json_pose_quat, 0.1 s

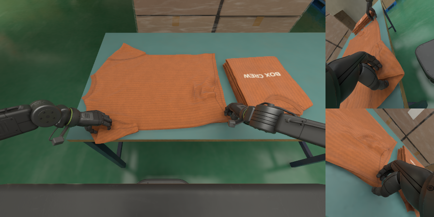R 403 -281 14, 0 0 -100, 100 0 0, 27, tips 12 19 105, 18 59 105, 3 59 105, -10 59 103, -23 60 92. L 348 247 17, 0 0 -100, -38 93 0, 39, tips 12 -14 104, 17 -65 105, 3 -66 105, -11 -65 103, -23 -67 92. Base. Head 0 58. Camera 120 0 546, 53 0 -85, 0 -100 0
{"right": {"position": [0.403, -0.281, 0.014], "rotation": [0.001, -0.707, -0.707, 0.002], "gripper": 0.027, "thumb": [0.012, 0.019, 0.105], "index": [0.018, 0.059, 0.105], "middle": [0.003, 0.059, 0.105], "ring": [-0.010, 0.059, 0.103], "little": [-0.023, 0.060, 0.092]}, "left": {"position": [0.348, 0.247, 0.017], "rotation": [0.002, 0.193, -0.981, -0.001], "gripper": 0.039, "thumb": [0.012, -0.014, 0.104], "index": [0.017, -0.065, 0.105], "middle": [0.003, -0.066, 0.105], "ring": [-0.011, -0.065, 0.103], "little": [-0.023, -0.067, 0.092]}, "base": [0.000, 0.000, 0.000], "head": [0.000, 1.013]}

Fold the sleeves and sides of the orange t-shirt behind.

{"right": {"position": [0.403, -0.281, 0.011], "rotation": [0.004, -0.707, -0.707, 0.003], "gripper": 0.011, "thumb": [0.013, 0.033, 0.101], "index": [0.017, 0.052, 0.103], "middle": [0.003, 0.056, 0.104], "ring": [-0.010, 0.054, 0.103], "little": [-0.023, 0.056, 0.092]}, "left": {"position": [0.349, 0.247, 0.017], "gripper": 0.012, "thumb": [0.014, -0.037, 0.099], "index": [0.017, -0.053, 0.103], "middle": [0.003, -0.059, 0.104], "ring": [-0.011, -0.060, 0.102], "little": [-0.023, -0.061, 0.092]}}
